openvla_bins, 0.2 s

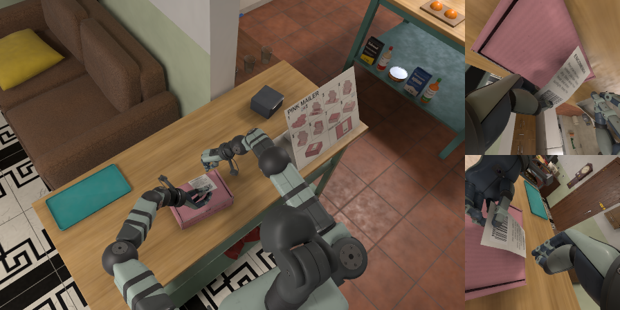R -93 50 1357, -14 53 83, -98 -20 -3, 0, tips 12 38 100, 21 42 106, 3 40 104, -11 42 102. L -96 133 1309, 80 -44 41, -13 -79 -60, 0, tips 13 -34 105, 18 -42 105, 4 -44 104, -11 -40 102. Base. Camera 2120, 5 -55 -83

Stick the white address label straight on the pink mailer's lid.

128 128 128 128 128 128 2 128 128 128 128 128 128 128 128 128 128 128 128 128 128 128 128 128 128 0 129 128 128 128 128 128 128 128 128 128 128 128 128 128 128
